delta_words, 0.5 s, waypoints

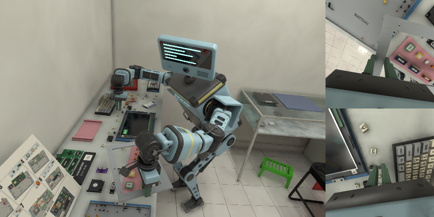R -241 706 1249, 0 100 0, -100 0 3, 10. L -6 629 526, 1 100 0, -36 1 93, 26. Base. Camera 742, 4 48 88, 100 -9 0

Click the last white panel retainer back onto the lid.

R right 80 up 1 away 3 tipaway 0 close 10 L right 0 tipaway 0 close 26 B500500500
